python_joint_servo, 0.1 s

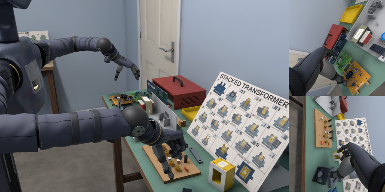R joints 88 72 -93 90 106 -41 -62, 607 -396 939, 41 -19 -89, 45 89 3, 51, tips 15 2 124, 15 92 125, 6 44 75, -10 40 66, -21 39 60. L joints 79 72 -74 129 51 -87 50, 480 329 976, 1 29 -96, -100 0 -1, 96, tips 15 12 123, 21 -106 124, 4 -106 125, -13 -107 122, -28 -104 102. Torso joints 648. Base. Camera 477 -1007 1397, 7 93 -37, 100 -8 -2
right.servo_j([1.531, 1.259, -1.617, 1.564, 1.847, -0.723, -1.088])
right.gripper.move(0.051)
right.move_thumb(0.015, 0.002, 0.124)
right.move_index(0.015, 0.092, 0.125)
right.move_middle(0.006, 0.044, 0.075)
right.move_ring(-0.010, 0.040, 0.066)
right.move_little(-0.021, 0.039, 0.060)
left.servo_j([1.381, 1.259, -1.295, 2.255, 0.898, -1.516, 0.869])
left.gripper.move(0.096)
left.move_thumb(0.015, 0.012, 0.123)
left.move_index(0.021, -0.106, 0.124)
left.move_middle(0.004, -0.106, 0.125)
left.move_ring(-0.013, -0.107, 0.122)
left.move_little(-0.028, -0.104, 0.102)
torso.move(0.648)
base.move(0.000, 0.000, 0.000)

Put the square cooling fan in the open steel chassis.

right.servo_j([1.448, 1.244, -1.545, 1.376, 2.036, -0.789, -1.454])
right.move_middle(0.006, 0.044, 0.074)
left.servo_j([1.380, 1.258, -1.296, 2.253, 0.897, -1.515, 0.868])
